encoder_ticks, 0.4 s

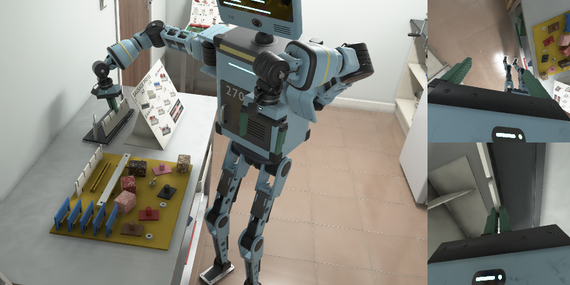R joints 87 91 -109 76 -70 73 -52, 247 -641 99, -13 25 -96, 49 -83 -28, 6. L joints -26 144 38 74 133 -93 19, 479 354 505, 0 0 -100, 0 -100 0, 110. Torso joints 516. Base. Camera 1334 915 1130, -64 -55 -54, -68 73 7
3037,3087,805,2917,1256,2878,1452,6,1750,3689,2480,2889,3566,992,2260,110,516,0,0,2048

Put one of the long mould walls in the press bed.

3030,3079,800,2907,1261,2869,1447,0,1750,3690,2480,2888,3566,992,2260,110,516,0,0,2048
